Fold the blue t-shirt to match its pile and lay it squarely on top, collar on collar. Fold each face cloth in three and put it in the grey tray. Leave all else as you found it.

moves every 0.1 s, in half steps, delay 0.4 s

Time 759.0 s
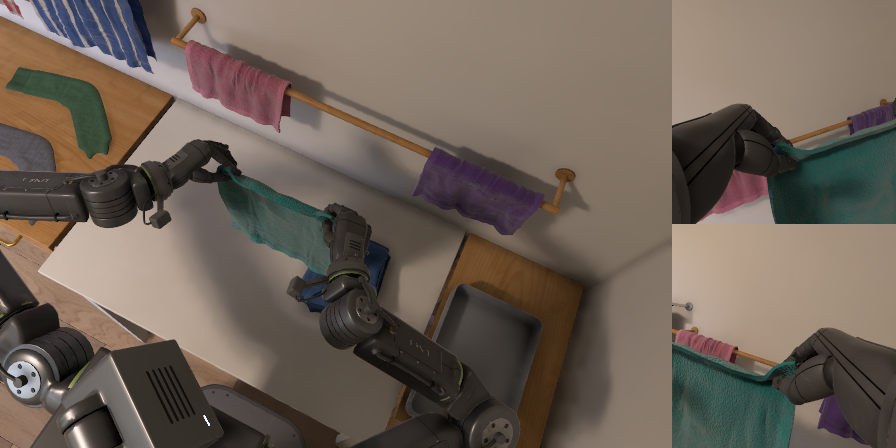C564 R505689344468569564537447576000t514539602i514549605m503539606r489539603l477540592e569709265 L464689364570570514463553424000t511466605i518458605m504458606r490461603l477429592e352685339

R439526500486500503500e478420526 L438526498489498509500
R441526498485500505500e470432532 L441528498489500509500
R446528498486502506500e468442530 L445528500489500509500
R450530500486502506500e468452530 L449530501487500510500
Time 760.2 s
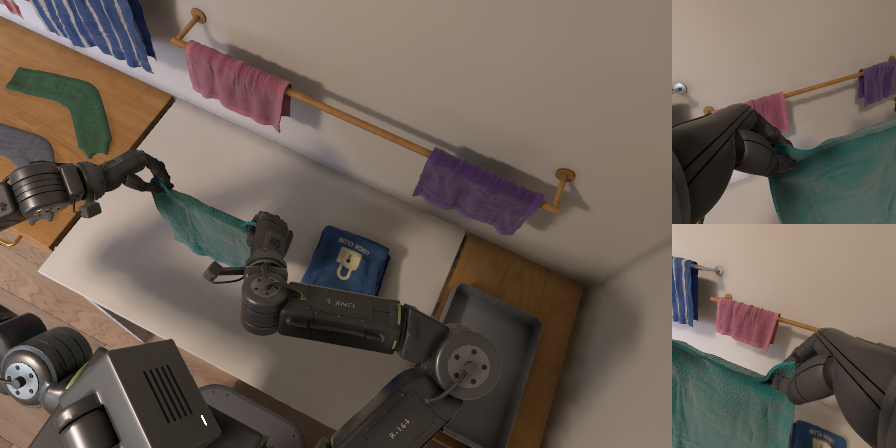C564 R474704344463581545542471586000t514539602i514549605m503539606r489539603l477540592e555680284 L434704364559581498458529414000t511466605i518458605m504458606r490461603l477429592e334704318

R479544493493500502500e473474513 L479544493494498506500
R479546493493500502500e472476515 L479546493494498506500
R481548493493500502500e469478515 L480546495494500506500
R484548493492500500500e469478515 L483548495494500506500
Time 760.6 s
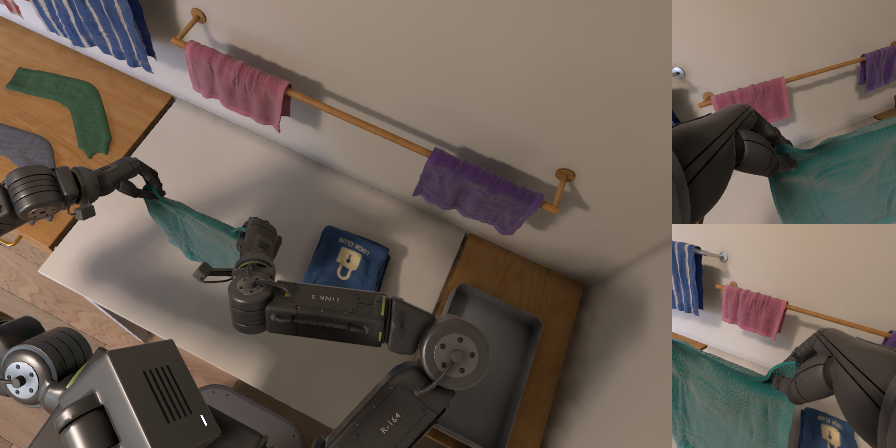C564 R470711344462583541543477587000t514539602i514549605m503539606r489539603l477540592e550675286 L429711364556583495457523413000t511466605i518458605m504458606r490461603l477429592e332707314

R489546495492500500500e471480513 L486546495494500506500
R490544496493500502500e476494516 L489544495
R493542496493502502500e483508517 L491542497496500504500
R496540496493500502500e492518517 L496540499496500504500
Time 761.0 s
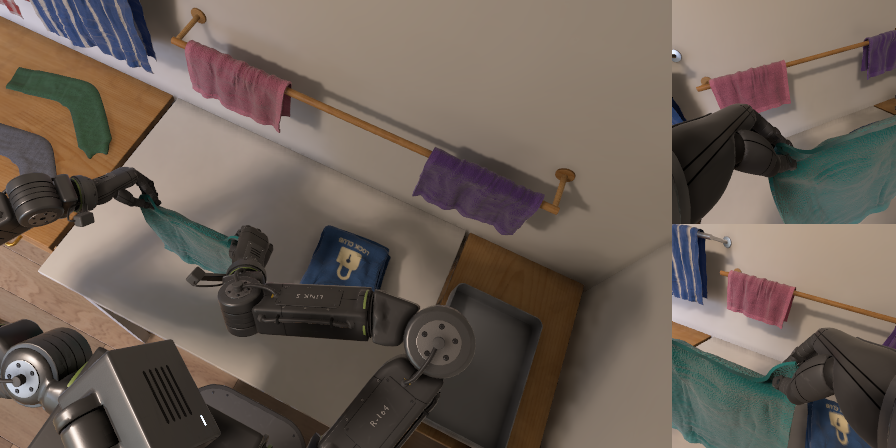C564 R466719344461584538543480588000t514539602i514549605m503539606r489539603l477540592e545671289 L425719363554584492457519412000t511466605i518458605m504458606r490461603l477429592e331711309

R500538500493500502500e497522514 L499536501494500506500
R504536504e502522513 L503534506
R509532511496500502500 L507530513496500504500
R513528518496500502500 L512528520
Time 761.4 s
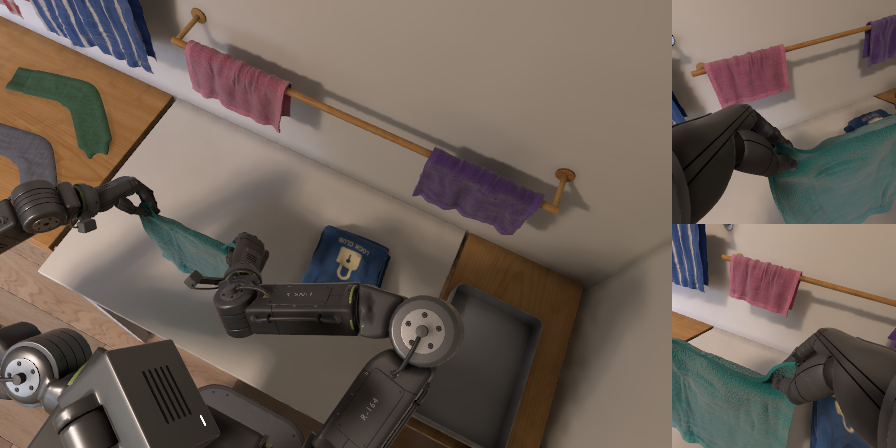C564 R464727343461585534543484589000t514539602i514549605m503539606r489539603l477540592e541669292 L423727363552585490456516411000t511466605i518458605m504458606r490461603l477429592e330712306

R516526524496500502500 L515528525497498503500
R518526528496500502500 L516526529496498502500
R519528529496500502500 L516526529496500502500
R519528529e513536504 L516526529496500502500
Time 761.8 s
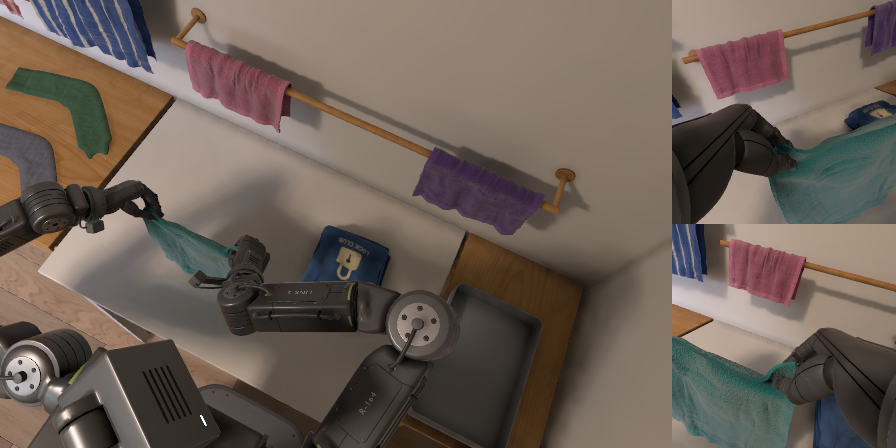C564 R464734345460586531543488589000t514539602i514549605m503539606r489539603l477540592e541673294 L424734364550586487456512411000t511466605i518458605m504458606r490461603l477429592e330711307

R519528529497500503500e514534503 L516528529497500503500
R520530531 L516530529
R519530532497500503500 L518530531497500503500
R519532532 L516530532
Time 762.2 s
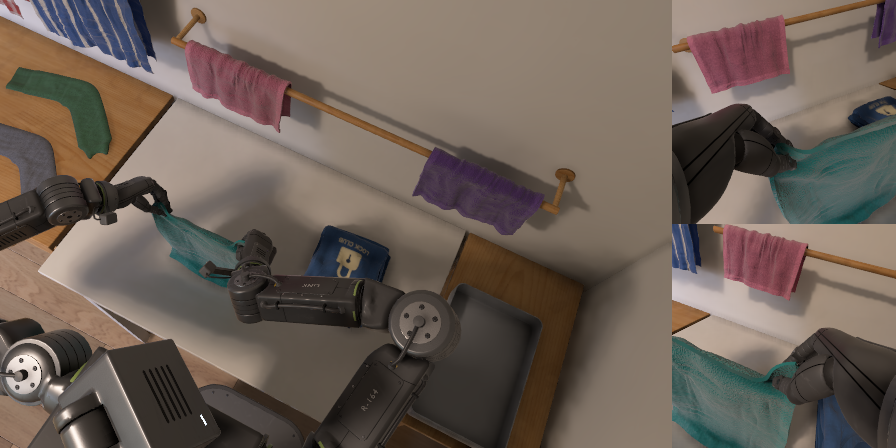C564 R467739350459586529543491590000t514539602i514549605m503539606r489539603l477540592e542677295 L426739370549586485456509411000t511466605i518458605m504458606r490461603l477429592e332708313

R520532534496502502500 L518532534497498503500
R522532535 L516532535
R522532535496500502500 L518532536497500503500
R521534536e500520506 L519532538
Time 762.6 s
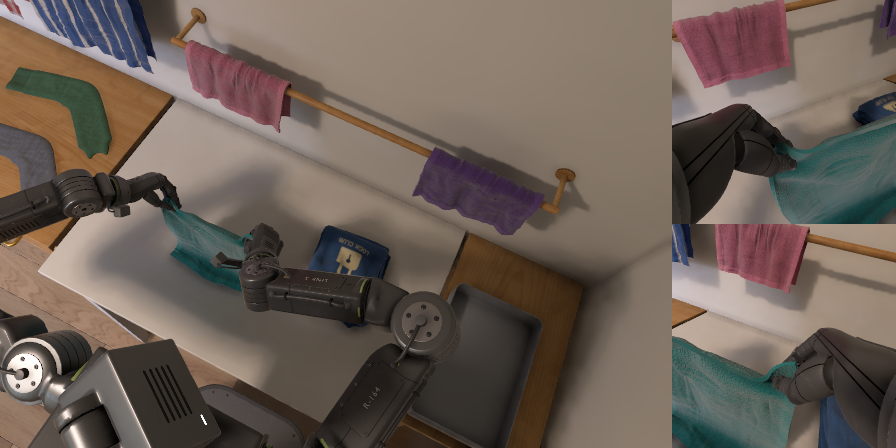C564 R470744356458586527543493590000t514539602i514549605m503539606r489539603l477540592e544682295 L429744375548586483456507411000t511466605i518458605m504458606r490461603l477429592e335705320

R522532538499500501500 L521532536497500500500
R522532538499500501500 L521532536497498500500
R523532536 L519532538497498503500
R523532536496500502500 L519532538497500503500
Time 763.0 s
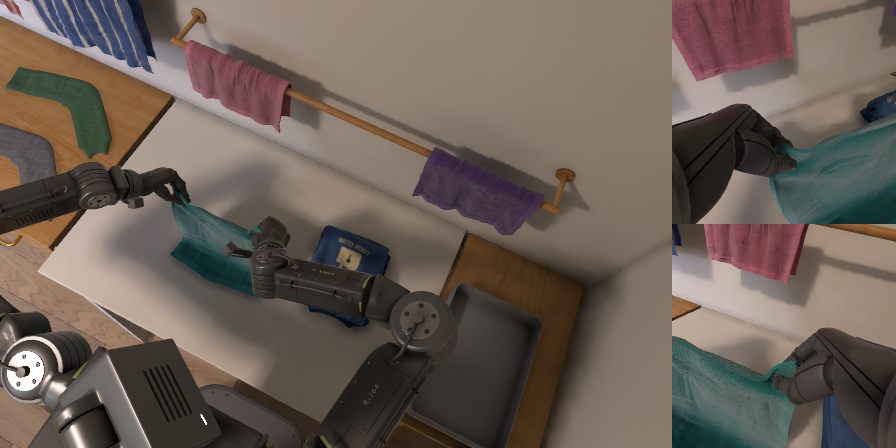C564 R473750362457587525544495590000t514539602i514549605m503539606r489539603l477540592e544687297 L432750382547587482456505410000t511466605i518458605m504458606r490461603l477429592e339702327

R522532535 L519530538
R521530536e490518510 L519530535499500501500
R519530535499502501500e486514512 L518528534499498501500
R520528534497502503500e485514513 L518528534497498503500
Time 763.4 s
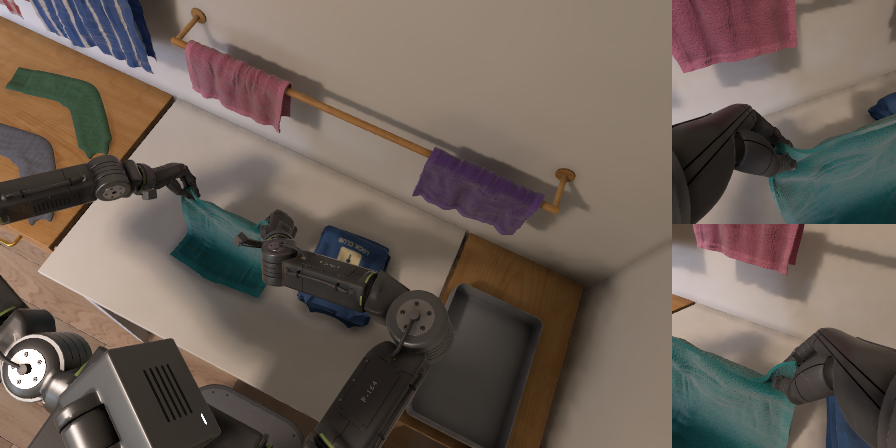C564 R476756369456587524544497590000t514539602i514549605m503539606r489539603l477540592e544691298 L436756389546586480456502410000t511466605i518458605m504458606r490461603l477429592e345700334

R519528532e486516512 L516526532
R520526531499500499500e486518512 L518526531
R520526531e486522512 L516526529501500501500
R518526531e493536507 L516526529
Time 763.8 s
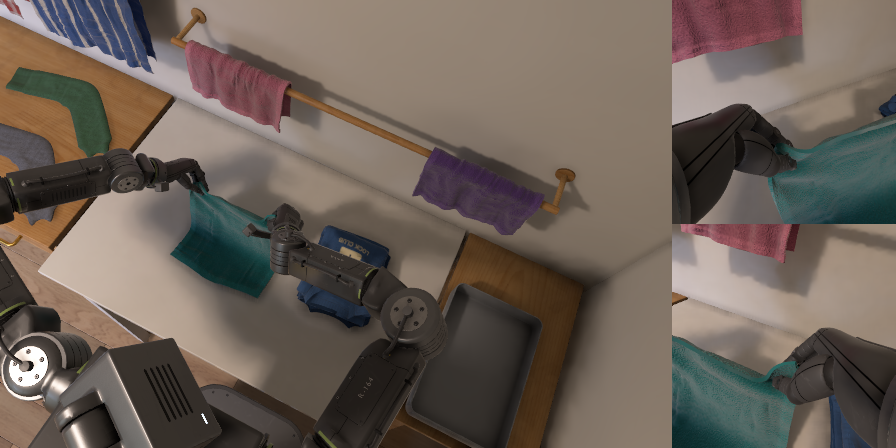C564 R479762376455587523544499590000t514539602i514549605m503539606r489539603l477540592e542694299 L439762395545586478456501410000t511466605i518458605m504458606r490461603l477429592e351700341

R516526529e493542507 L515526531
R518526528e490538507 L516526529501500501500e526512514
R519526529e486532509 L516524529e536516523
R519522529500500497500 L515522528503500503500e536514520
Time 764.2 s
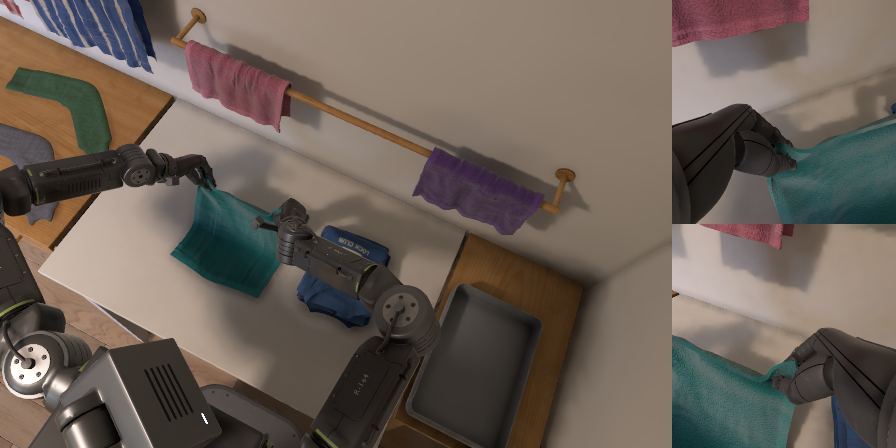C564 R482767382456587521544500590000t514539602i514549605m503539606r489539603l477540592e540697301 L442767401545587478456499410000t511466605i518458605m504458606r490461603l477429592e357701346

R518524528 L515524528
R518522528 L515524528
R518522528 L515522528
R518522528 L515522525
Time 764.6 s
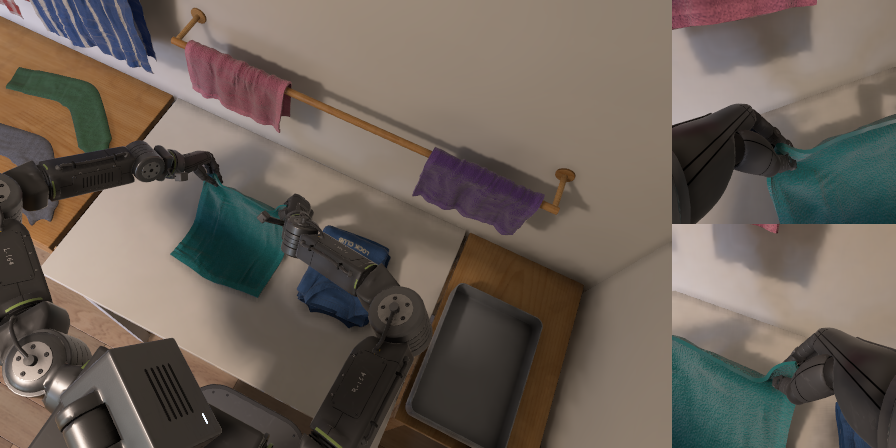C564 R485772387456587521544500590000t514539602i514549605m503539606r489539603l477540592e538703302 L445772407544587478456500410000t511466605i518458605m504458606r490461603l477429592e363703350

R516522527e479534510 L515522525501500501500
R517522525500500497500e479534508 L515520525
R516522524 L515520525
R516520524 L513520524500498503500
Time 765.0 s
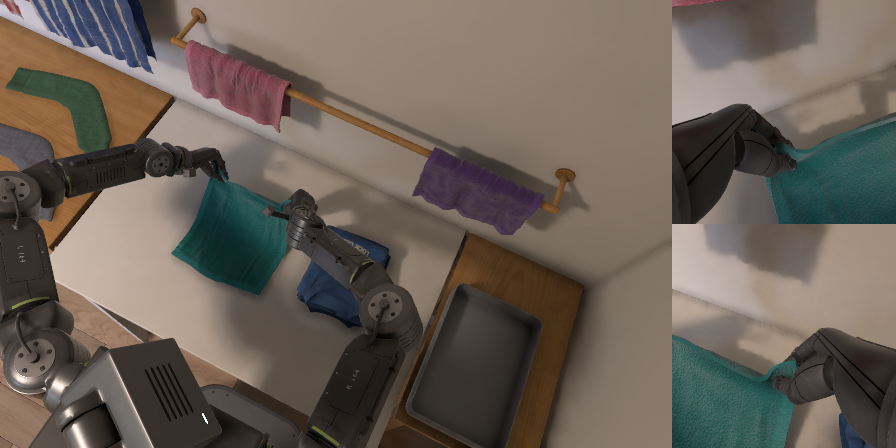C564 R487776393457588521544500590000t514539602i514549605m503539606r489539603l477540592e535706304 L447776412543587478456500410000t511466605i518458605m504458606r490461603l477429592e368707353

R512512517 L507514515
R507504507500502500500
hold
hold
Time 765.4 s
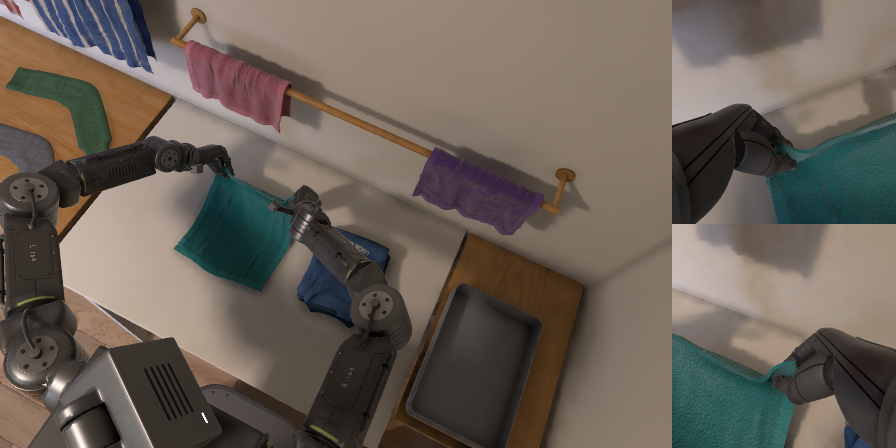C564 R490780397457588520543500590000t514539602i514549605m503539606r489539603l477540592e532711306 L450780417543588478456500410000t511466605i518458605m504458606r490461603l477429592e374711355

R501498496
hold
R501498496 L500496497503500500500
R500496492501500499500 L498496493
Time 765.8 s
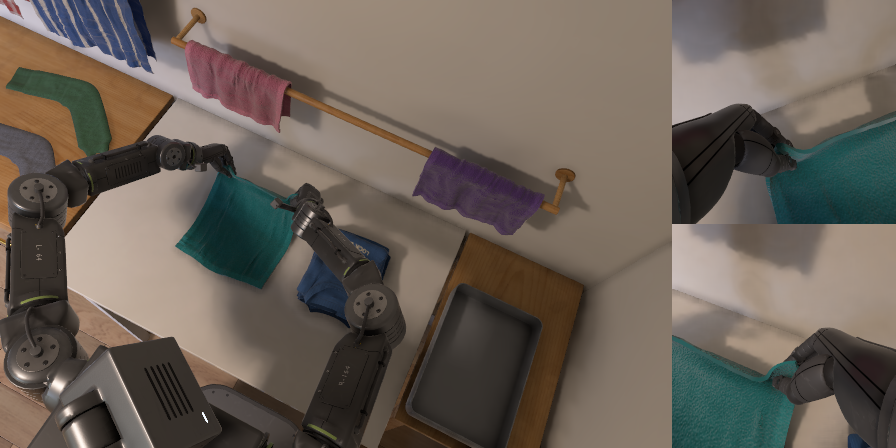C564 R491782399457588521544500590000t514539602i514549605m503539606r489539603l477540592e530713306 L450782419542588479456499410000t511466605i518458605m504458606r490461603l477429592e377713355

R497496486504500496500 L496494490506500500500
R497494483504500496500 L494492486507500501500
R494494483506500494500 L493490485508500500500
R494494483 L493490485508500500500
R494496483506500494500e506496497 L493492485507500498500
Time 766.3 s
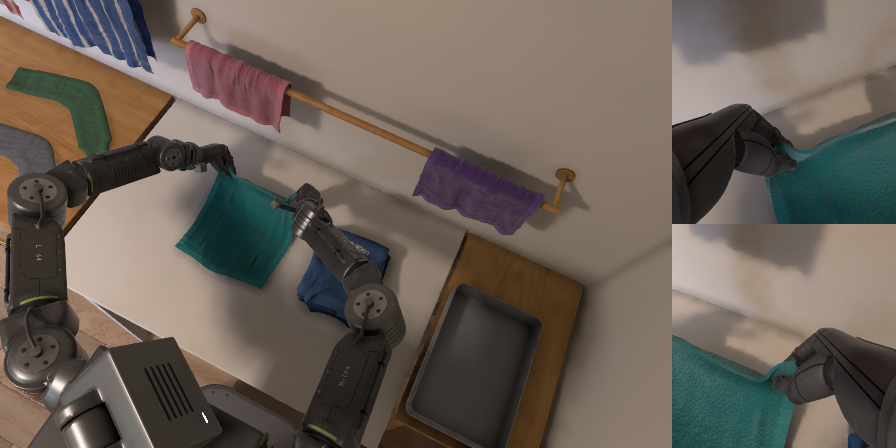C564 R491782399458588521544500590000t514539602i514549605m503539606r489539603l477540592e530713306 L450782419543588479456500410000t511466605i518458605m504458606r490461603l477429592e376713355

R494496483504500496500 L493494485507500498500
R495494485506500494500 L493492485507500498500
R495496482504500496500 L493492485508500500500
R495496482506500494500 L493494485508500500500
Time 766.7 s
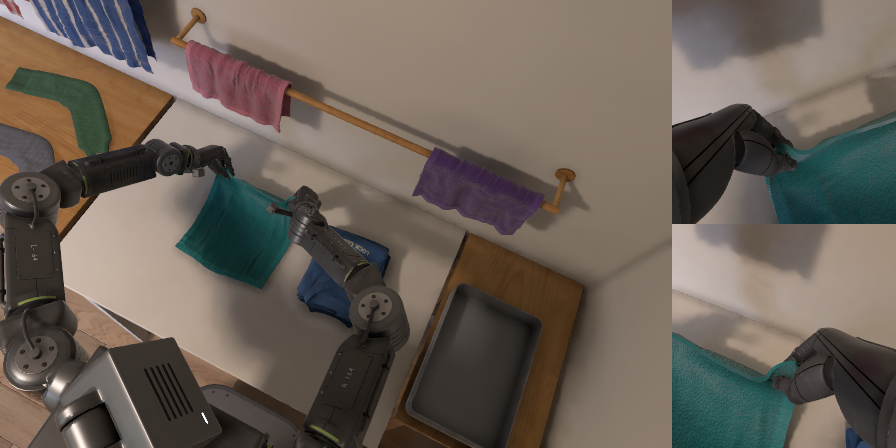C564 R490781398460589523544496590000t514539602i514549605m503539606r489539603l477540592e532713305 L450781417543589483456504410000t511466605i518458605m504458606r490461603l477429592e374711355

R495498482506500494500 L493496482508500500500
R495496485506502494500 L493494482507502498500
R494498483504500496500 L495498476e486500492
R497498483504500496500 L497500475504502498500e477520486
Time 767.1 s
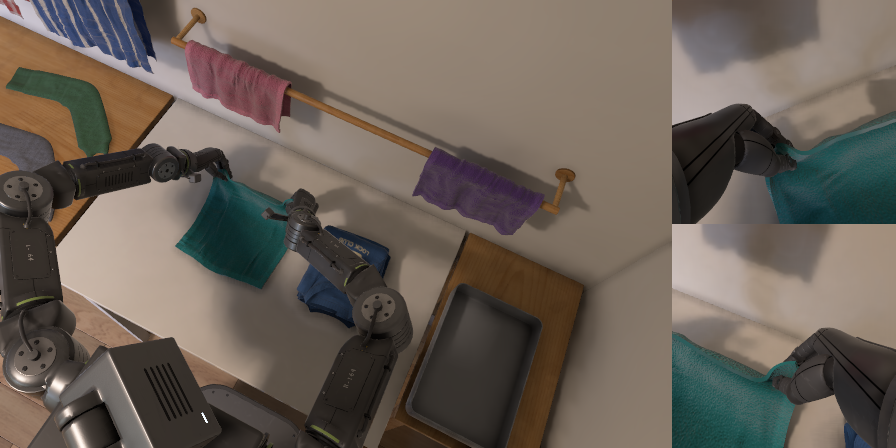C564 R488780395463589526544492590000t514539602i514549605m503539606r489539603l477540592e533712305 L448780415544589487456508410000t511466605i518458605m504458606r490461603l477429592e372708354

R495500482504500496500 L498500476506502500500e471534484
R497500483504502496500 L493496482508500500500
R494498483506500494500 L493496485508498500500
R494498483506500494500e499500499 L491496483507498498500
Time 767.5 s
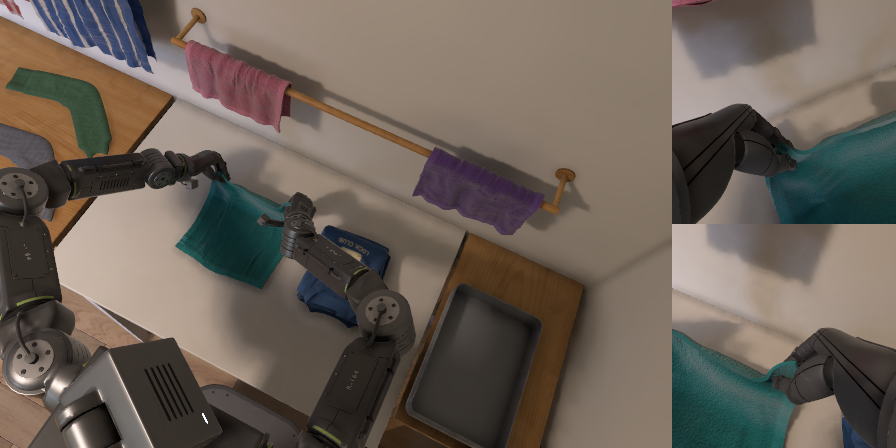C564 R487780393466589529544488589000t514539602i514549605m503539606r489539603l477540592e534713304 L447780413544589491456512411000t511466605i518458605m504458606r490461603l477429592e370706353

R494500483 L493500482507498498500
R495500485504500496500 L494498483507498498500
R494502483504500496500 L493500485507500498500
R495502485506502494500 L494500483507500498500
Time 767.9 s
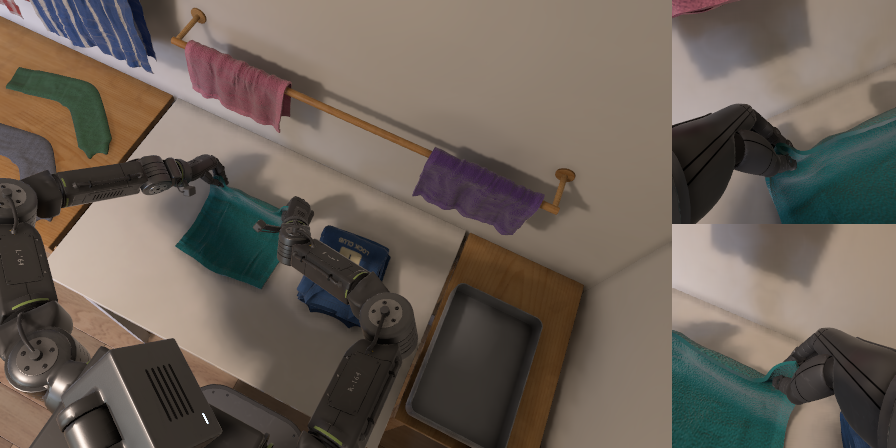C564 R486780391468589532544484589000t514539602i514549605m503539606r489539603l477540592e536715303 L446780411544589494456516412000t511466605i518458605m504458606r490461603l477429592e365711350

R494502483504502496500 L493500482507500498500
R497500483504500496500 L493500482508498500500
R495500482504500496500 L491498483508498500500
R497500483506500494500 L494500483507500498500
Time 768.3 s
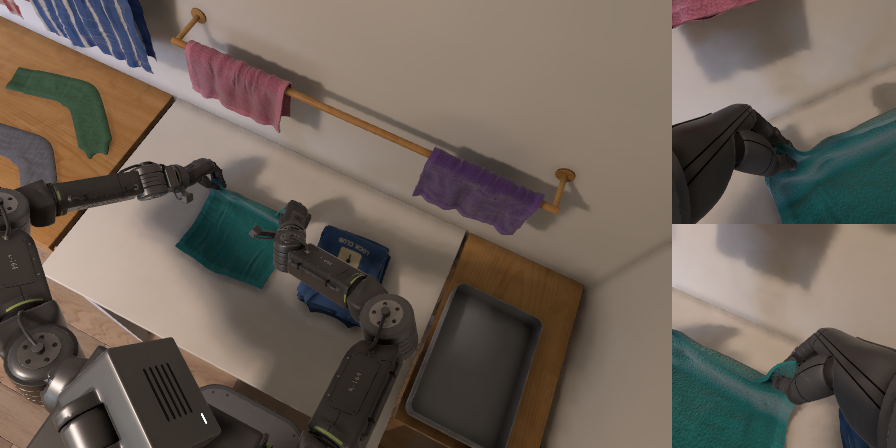C564 R485780389470589534543481588000t514539602i514549605m503539606r489539603l477540592e536715303 L445780409545589497457519412000t511466605i518458605m504458606r490461603l477429592e362714348

R495502485506502494500 L493500485507500498500
R495502485506500494500 L493498485507500498500
R494502483506500494500 L493500485508500500500
R495502482506500494500 L494500483508500500500
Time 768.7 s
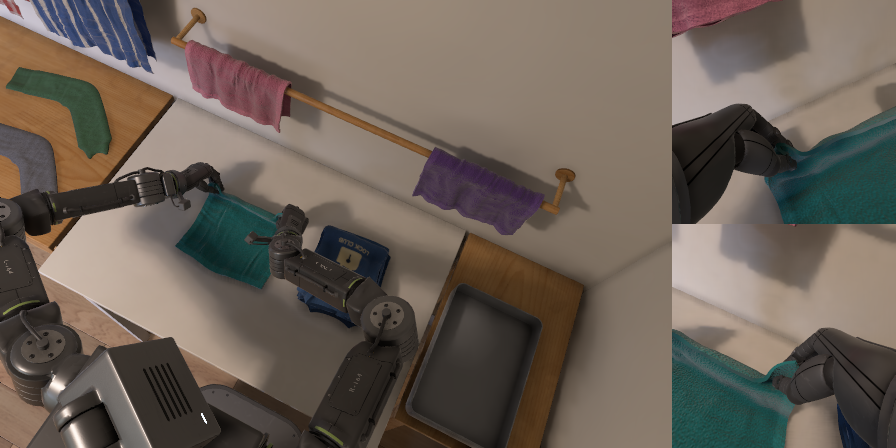C564 R484781386473589537543477587000t514539602i514549605m503539606r489539603l477540592e536716302 L444781406545589502457524413000t511466605i518458605m504458606r490461603l477429592e358718344

R497504483504502496500e499502501 L494502483508498500500
R495504485504502496500 L493502485507498498500
R495504485504502496500 L493504485507498498500
R495504485506500494500 L491504486507500498500
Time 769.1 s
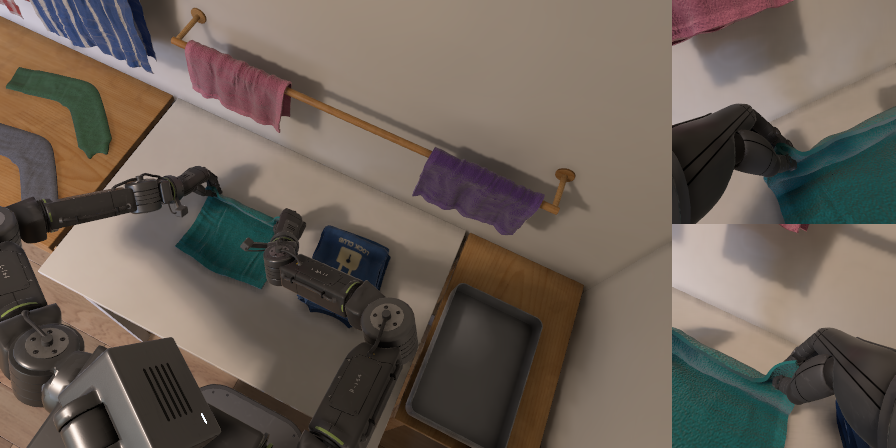C564 R483781384476589539542473586000t514539602i514549605m503539606r489539603l477540592e536718302 L443781404546589505457527414000t511466605i518458605m504458606r490461603l477429592e356720342

R495506485506500494500 L493504485507500498500
R495506485506500494500 L493504485507500498500
R497508486504502496500 L494504486508500500500
R497508486504502496500 L494506486508500500500
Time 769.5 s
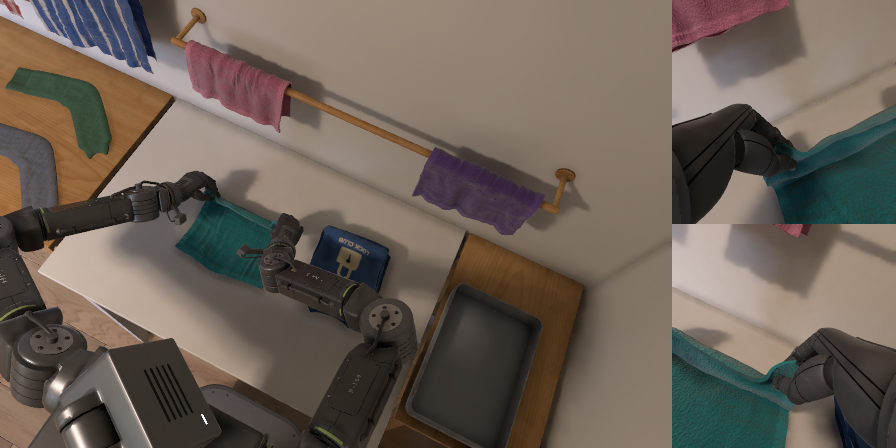C564 R482782382479588542542469585000t514539602i514549605m503539606r489539603l477540592e536718302 L442782402547588509458531415000t511466605i518458605m504458606r490461603l477429592e354724339

R497508486504502496500 L494506486508498500500
R497508486506500494500 L494506486507498498500
R497508486506500494500 L494506486507498498500
R497510486506500494500 L495506487508500500500
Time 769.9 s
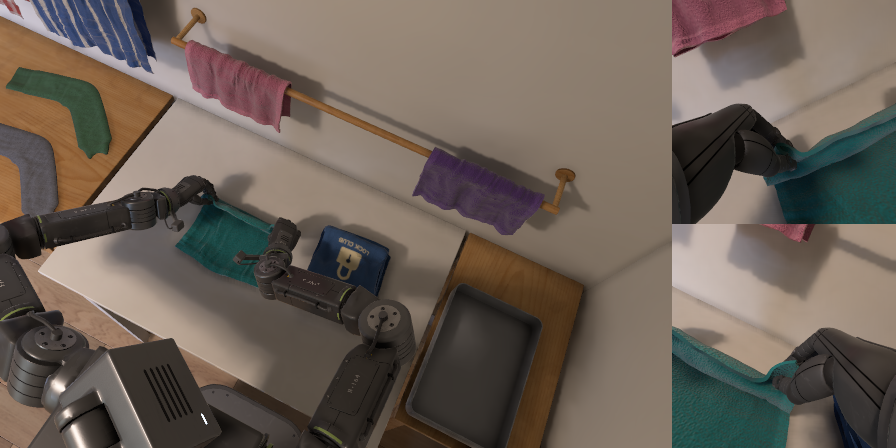C564 R481783380482587545541465584000t514539602i514549605m503539606r489539603l477540592e536720302 L441783400547587513458535416000t511466605i518458605m504458606r490461603l477429592e352726336

R497510486506502494500 L494508489510500498500
R497510486506502494500e497520494 L494508489510500498500
R495510487506500494500e494526494 L494508489507498498500
R495510487504500496500e497526492 L494506489506498500500
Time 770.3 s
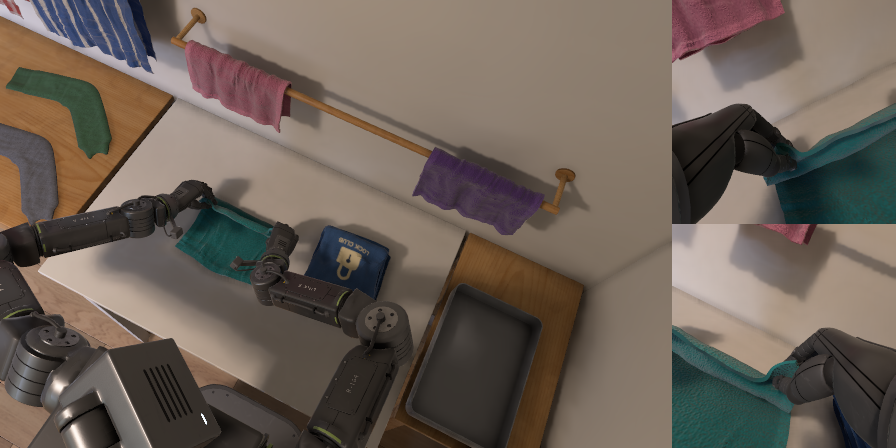C564 R480785378484586548541461583000t514539602i514549605m503539606r489539603l477540592e535722302 L440785398548586517459539417000t511466605i518458605m504458606r490461603l477429592e351729333

R497508489504500496500e497526492 L494508489506498500500
R498510487504502496500e497524492 L496508490507498498500e497512489
R498510487504502496500e497524492 L496508490508498500500e498514487
R498512487504502496500e493526493 L496508490
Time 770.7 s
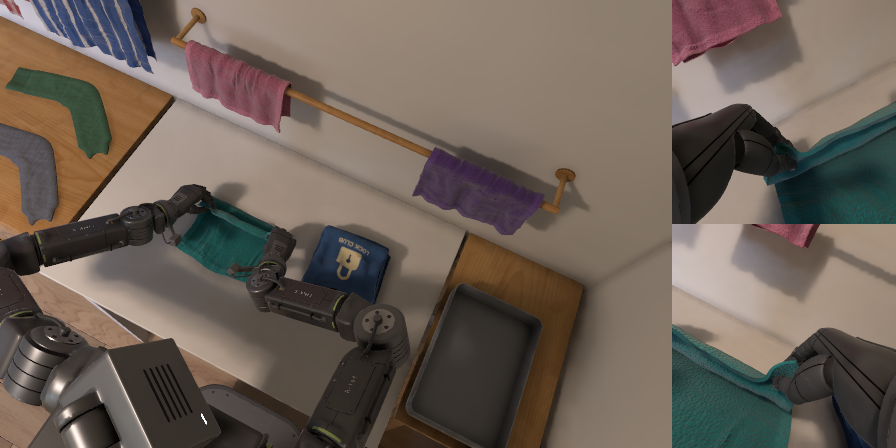C564 R479786376487585551540457581000t514539602i514549605m503539606r489539603l477540592e534725301 L439787396548585521460543419000t511466605i518458605m504458606r490461603l477429592e350733330

R498512490504502496500e496526490 L496508490507500501500
R498512490504502496500e496526490 L496510490507500498500
R500512492504502496500e496526490 L496510490507498498500
R500512492504500496500e496524490 L496510493507498498500
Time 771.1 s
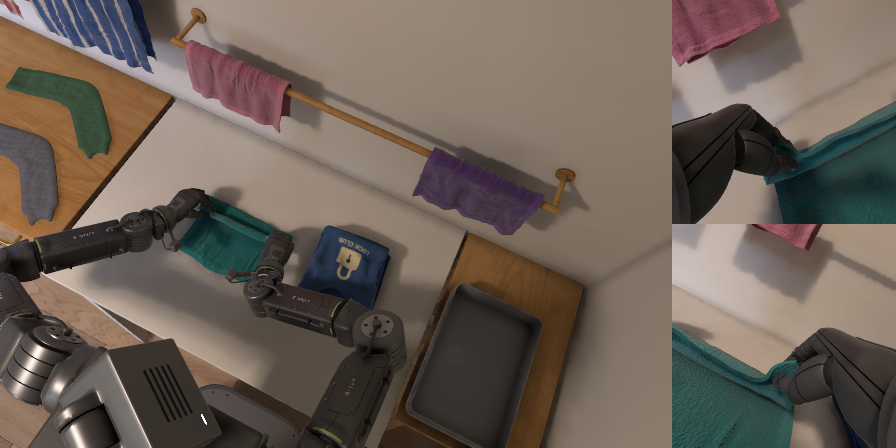C564 R478788375490584553539454580000t514539602i514549605m503539606r489539603l477540592e534730299 L438788395549584524461546420000t511466605i518458605m504458606r490461603l477429592e349735328

L497506494
R501504496503500497500
hold
hold
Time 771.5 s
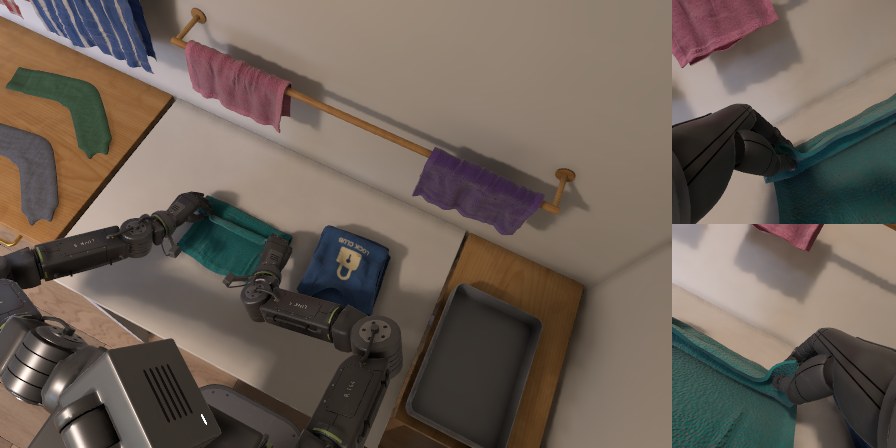C564 R478790374492583555539452578000t514539602i514549605m503539606r489539603l477540592e533734298 L438790394549583527461549422000t511466605i518458605m504458606r490461603l477429592e349738325

R503498497
L500496500
R504494498497500500500 L501492501
R504490501 L501486501499500501500
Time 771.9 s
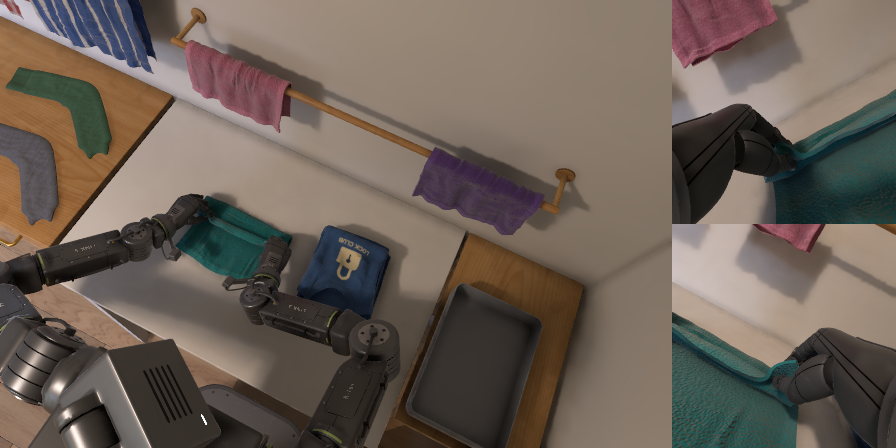C564 R478791373493582557538450578000t514539602i514549605m503539606r489539603l477540592e532736297 L438792393549582529462550423000t511466605i518458605m504458606r490461603l477429592e349741324

R506486503497500503500 L502482504
R506484503 L502482504497500503500
R506484503497500503500 L502482504
R506486503 L503482503497500500500
R506486503496500502500 L503482503497500500500
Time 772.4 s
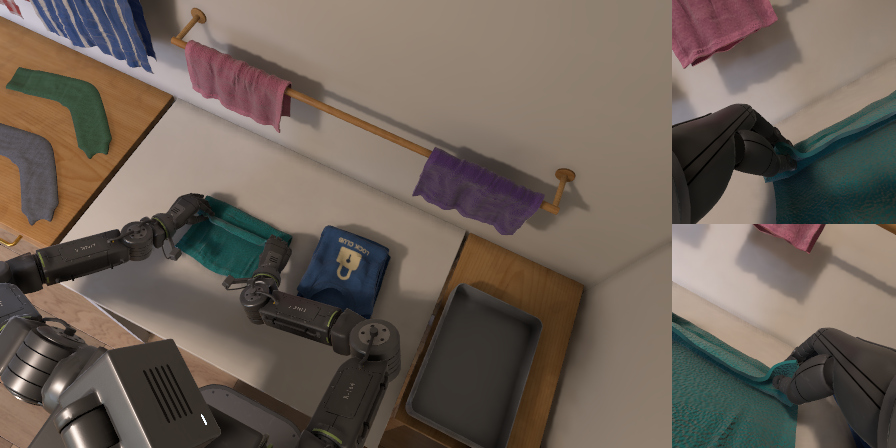C564 R478791373493583556538450578000t514539602i514549605m503539606r489539603l477540592e533736297 L438791393549582529462550422000t511466605i518458605m504458606r490461603l477429592e349740324

R506486503 L503484503
R506484503 L502484504497500503500
R504484504499500501500 L502482504
R504486504497500503500 L502482504496500502500
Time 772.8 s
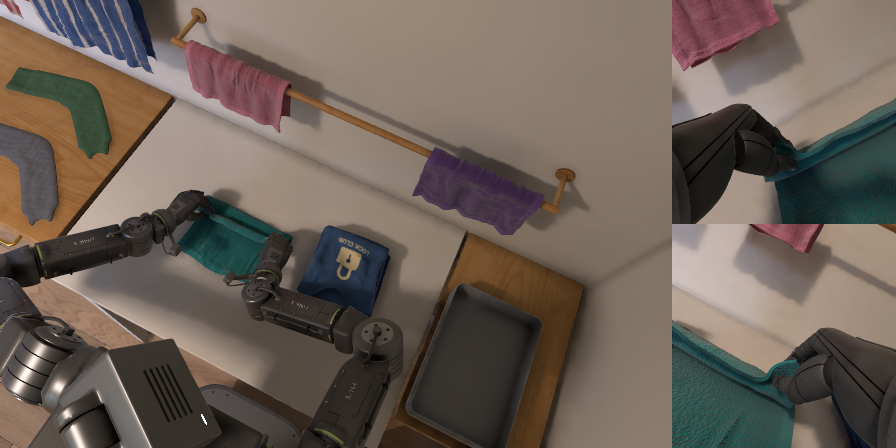C564 R478788374492583555539452579000t514539602i514549605m503539606r489539603l477540592e534734297 L438789394548583527461548421000t511466605i518458605m504458606r490461603l477429592e349737327

R504486504496500502500 L502484504
R506486503496500502500 L503482506497502500500
R506486503497500503500 L502484504496502502500
R506486506497500503500 L503482506
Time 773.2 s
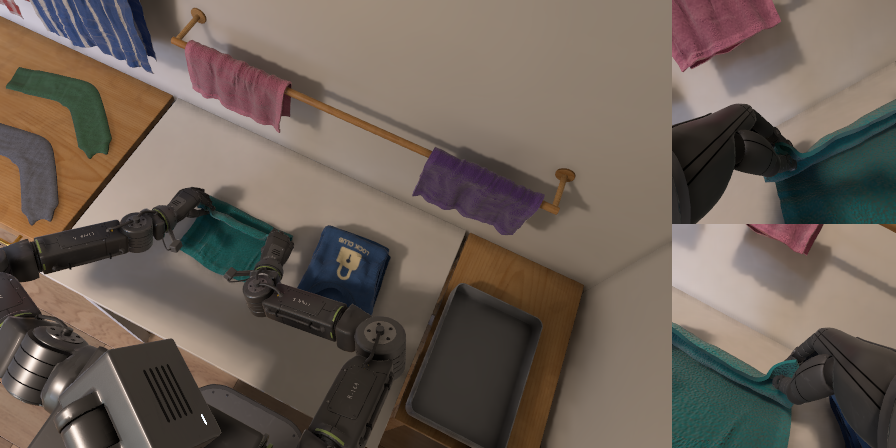C564 R479786375491584554539453579000t514539602i514549605m503539606r489539603l477540592e535733298 L439786395548584526461547421000t511466605i518458605m504458606r490461603l477429592e349734329

R506486506497500503500 L503484506496500502500
R506486506496500502500 L504484504
R506486506496500502500e503484506 L503484506496500502500
R507488507494500503500e503484506 L503486506496500502500
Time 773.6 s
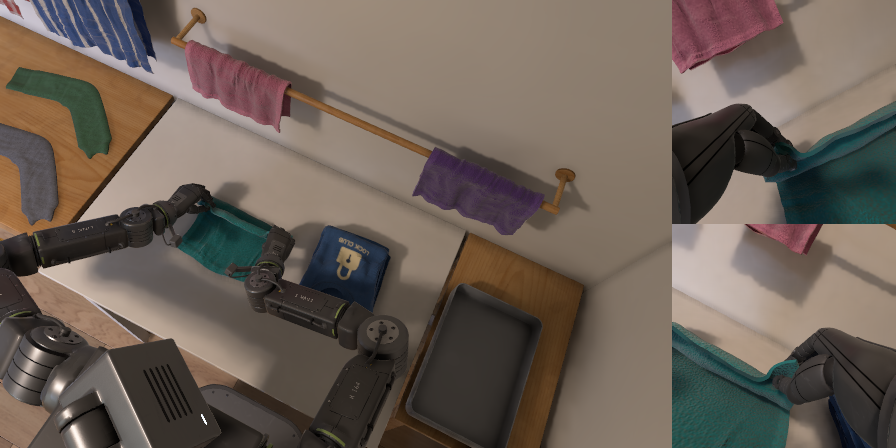C564 R479784376490585552540456580000t514539602i514549605m503539606r489539603l477540592e536731298 L439784396548585523460544420000t511466605i518458605m504458606r490461603l477429592e349732331

R509488508496500504500e503482506 L503486508496500502500
R509490508496500504500e503488503 L506488508496500502500
R509492508496500504500 L506490508496500502500
R509492508 L506490508494500503500
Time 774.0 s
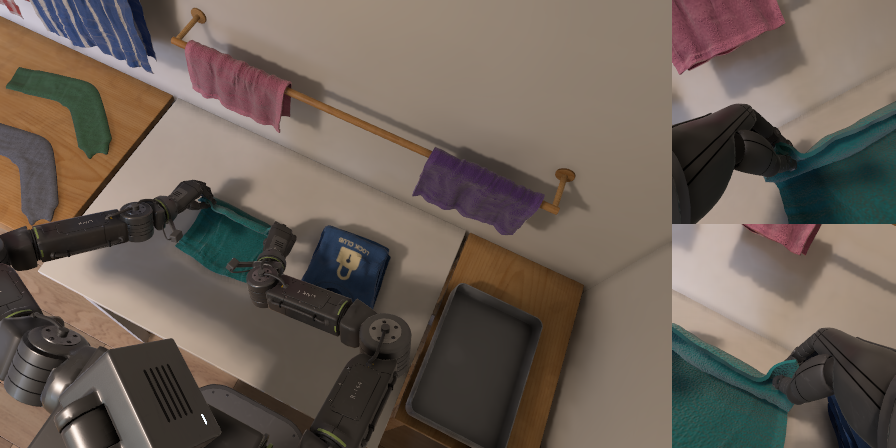C564 R480782378488586550540458581000t514539602i514549605m503539606r489539603l477540592e536729298 L440782397547585522460543419000t511466605i518458605m504458606r490461603l477429592e350729332

R507492510494500503500 L504492510494500503500
R509494511494500503500 L506494511494500503500
R509496511493500504500 L506496511493500502500
R509498511493500504500 L506496511493500502500
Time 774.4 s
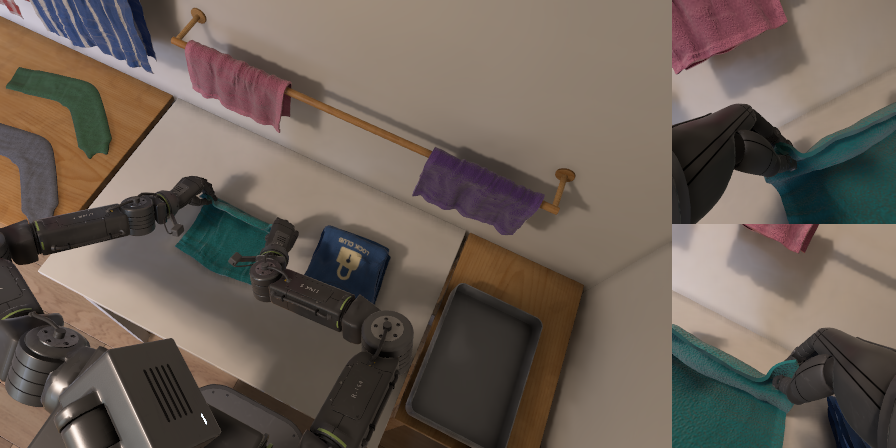C564 R481781379486587548541461583000t514539602i514549605m503539606r489539603l477540592e537727299 L441780399546587519460540418000t511466605i518458605m504458606r490461603l477429592e351727335

R509498511493500504500 L506496511493500502500
R509500511 L506496511494502503500
R510500510496500504500 L506498511494502503500
R509500511494500503500 L506498511494500503500
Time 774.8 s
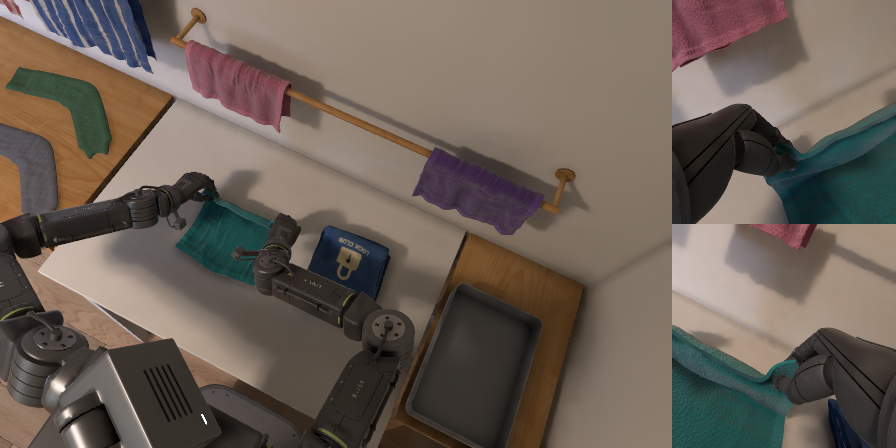C564 R482780382484588545542465584000t514539602i514549605m503539606r489539603l477540592e537726299 L442780401545588515459536416000t511466605i518458605m504458606r490461603l477429592e352725337

R509500511494500503500 L506498511494500503500
R509500511494500503500 L507496513494500503500
R509498511494500503500 L507496513494500503500
R510498510493500504500 L507496510494500503500
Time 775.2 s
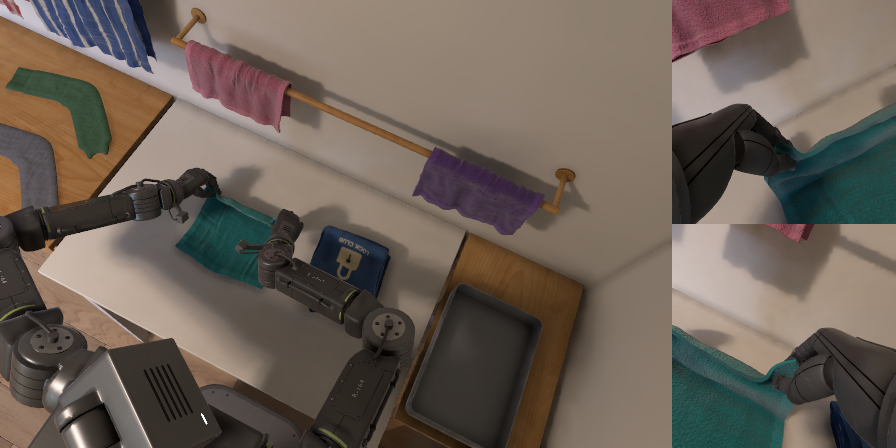C564 R483780384482589542542468585000t514539602i514549605m503539606r489539603l477540592e537725300 L443780404545589511458532415000t511466605i518458605m504458606r490461603l477429592e354724340

R509498511 L506498511494500503500
R509500511496500504500e496486507 L506498511494500503500
R509500511496500504500e494490506 L506498511494500503500
R509498511494500503500 L507498510494500503500
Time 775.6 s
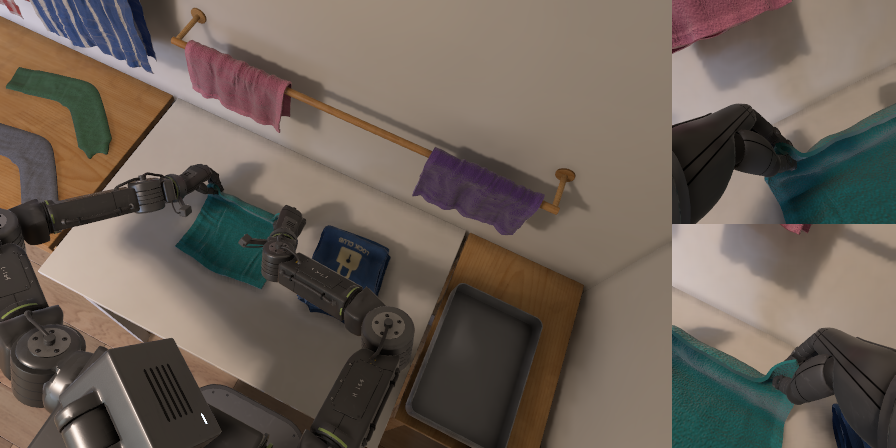C564 R484780386480590539543472586000t514539602i514549605m503539606r489539603l477540592e536724300 L444780406543590508458528414000t511466605i518458605m504458606r490461603l477429592e357722342

R510500510493500504500 L506498511494500503500
R507500510 L506498511494500503500
R509500511496500504500 L506498511494500503500e522484518
R509500511494500503500 L507498510494500503500e523484519
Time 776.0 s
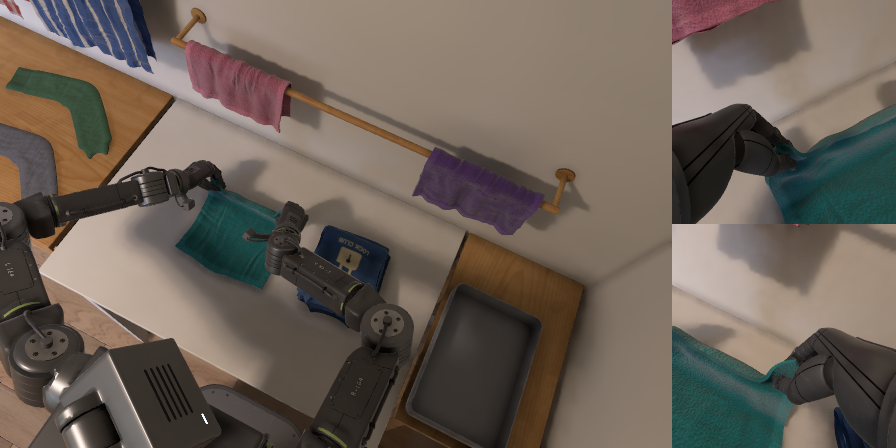C564 R485780389478591536543476587000t514539602i514549605m503539606r489539603l477540592e536723301 L445780408542591505457524413000t511466605i518458605m504458606r490461603l477429592e359720345

R510500510493500504500 L506498511494500503500
R509500511493500504500 L506498511493500502500
R509498511493498504500 L506498511493500502500
R509498511493500504500 L506498511494500503500
